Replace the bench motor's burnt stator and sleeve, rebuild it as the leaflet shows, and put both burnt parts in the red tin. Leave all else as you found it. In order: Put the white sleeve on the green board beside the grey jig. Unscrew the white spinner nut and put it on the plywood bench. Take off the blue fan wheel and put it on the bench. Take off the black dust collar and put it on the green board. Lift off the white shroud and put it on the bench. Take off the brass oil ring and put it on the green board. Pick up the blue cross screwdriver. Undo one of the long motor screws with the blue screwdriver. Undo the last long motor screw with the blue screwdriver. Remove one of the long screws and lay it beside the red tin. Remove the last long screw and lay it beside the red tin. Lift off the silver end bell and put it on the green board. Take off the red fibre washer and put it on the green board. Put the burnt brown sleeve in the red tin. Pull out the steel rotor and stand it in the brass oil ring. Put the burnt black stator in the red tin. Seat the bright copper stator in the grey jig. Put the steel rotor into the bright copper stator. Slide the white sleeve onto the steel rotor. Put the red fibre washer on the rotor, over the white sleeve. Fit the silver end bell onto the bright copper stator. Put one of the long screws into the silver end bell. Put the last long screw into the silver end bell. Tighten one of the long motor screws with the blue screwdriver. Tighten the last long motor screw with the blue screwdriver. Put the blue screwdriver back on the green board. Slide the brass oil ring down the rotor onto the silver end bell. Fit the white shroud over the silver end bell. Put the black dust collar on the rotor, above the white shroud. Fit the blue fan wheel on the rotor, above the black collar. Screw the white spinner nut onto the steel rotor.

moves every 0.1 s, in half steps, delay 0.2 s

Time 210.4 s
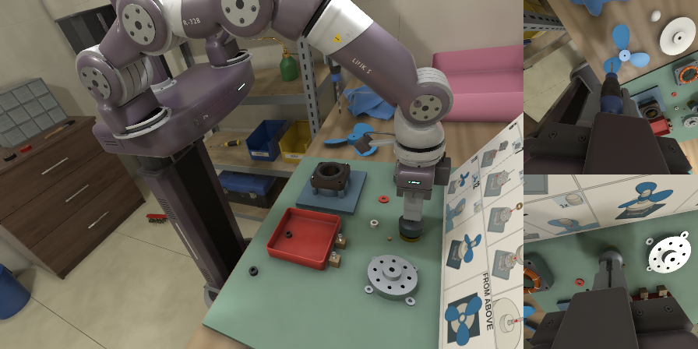C535 R546606345500600500455500411008e494506363 L536562452500600500542500409029e490454466

hold
hold
hold
R497480502
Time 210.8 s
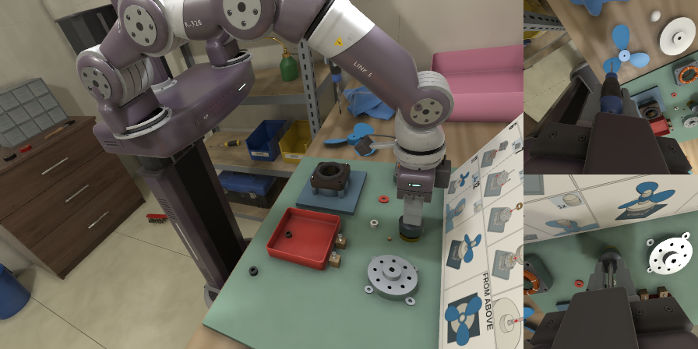C535 R546607345500600500455500411021e495506363 L537562452500600500542500409029e490454466

R497450502
R498428501
R498422501
R498422501
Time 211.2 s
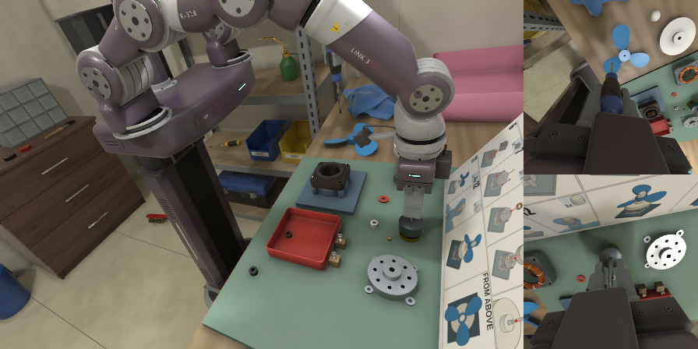C535 R546601345500600500455500411021e494502363 L537562452500600500542500409029e490454466

R498420501
R486438515501500502540
R466470545501500502540
R450500570501500502540
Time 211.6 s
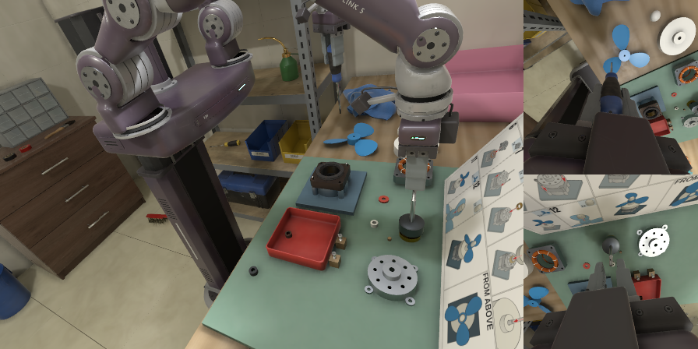C535 R546584345501600500455500411026e490491365 L537562452500600500542500409029e490454466

R444516580500500500533
R441526582
R439530583
R441530582
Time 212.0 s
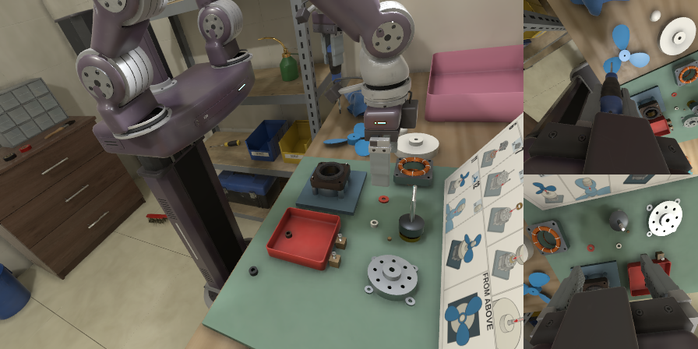C535 R536585360501600499455500411094e486482371 L537562452500600500542500409029e490454466

R441530582
R441530582
R439530583
R451524564
